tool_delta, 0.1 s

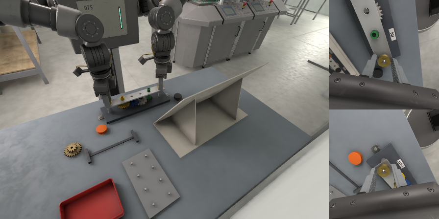R -208 469 495, 0 100 0, -14 0 99, 37. L 10 468 625, 0 100 0, 1 0 100, 37. Base. Camera 1401, 5 71 70, 100 -6 0

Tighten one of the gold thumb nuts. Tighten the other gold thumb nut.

R500500499500500437500 L500500500500500437500 B500500500
